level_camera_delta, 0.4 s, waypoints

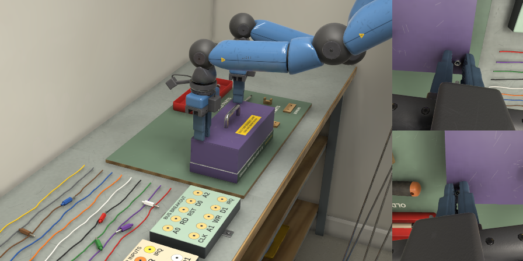R 144 742 1701, 0 100 0, -23 0 -97, 8. L 33 742 1459, 1 100 0, -52 0 -85, 17. Base. Camera 873, 1 45 89, 100 -2 0

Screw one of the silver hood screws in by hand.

R500502500500500500492 L499500500500500500483 B500500500
